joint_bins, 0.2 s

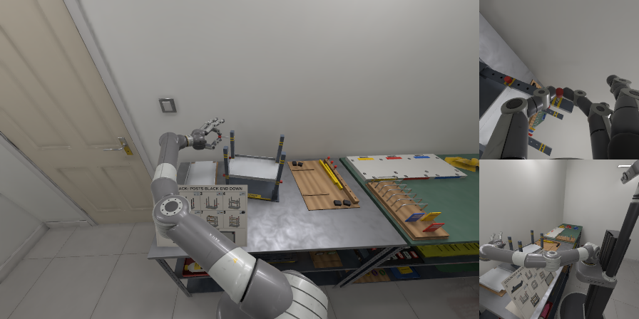R joints -51 83 -86 51 -11 75 46, 853 76 300, 45 -85 -26, 32 -12 94, 9, tips 0 -17 175, 30 95 176, 0 15 177, -30 94 176. Torso joints 785. Base. Camera 23 138 805, 75 -17 -64, -22 -97 0

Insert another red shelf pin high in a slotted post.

126 129 128 134 129 123 130 0 128 128 128 128 128 128 128 128 128 128 128 128 128 128 128 128
